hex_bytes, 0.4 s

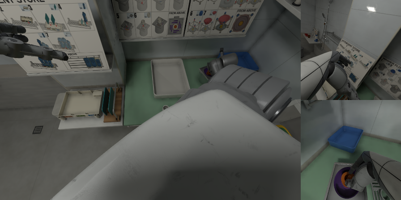R 471 660 601, -32 86 40, 95 29 13, 9, tips 16 33 135, 17 68 135, 7 47 81, -11 43 71. L -223 146 207, 38 59 72, 88 0 -47, 104, tips 9 10 133, 25 -112 135, 7 -113 135, -11 -113 131. Base. Camera 780, 0 88 47, 100 0 0

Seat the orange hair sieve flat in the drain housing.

7EE80D80A800800800FFF8168538018027A88028008008008008008008008037FD800800800000800800800800800800800800800800800800800800800
